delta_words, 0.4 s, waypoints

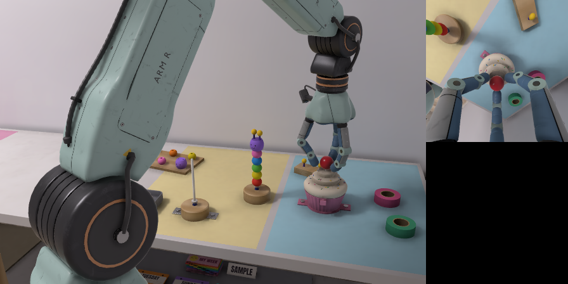R 220 368 796, 0 100 1, 99 0 -13, 33, tips 0 -24 147, 21 12 146, -22 12 147. Base. Camera 475, -1 37 93, 100 4 0

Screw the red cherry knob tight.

R left 1 ccw 48 close 1t500500500i500500500m500500500
